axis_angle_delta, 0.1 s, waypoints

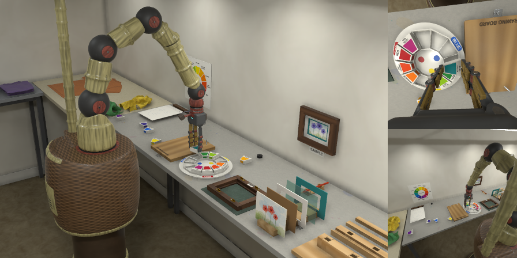R 526 47 898, 0 0 -100, -8 100 0, 47. Base. Camera -385 -1808 1846, 40 83 -38, 90 -44 0

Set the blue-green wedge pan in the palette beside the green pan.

position: 0.0 -0.2 -0.4; rotation: -0.26 -0.10 0.96 2.2; gripper: 4.1
base: 0.0 0.0 0.1
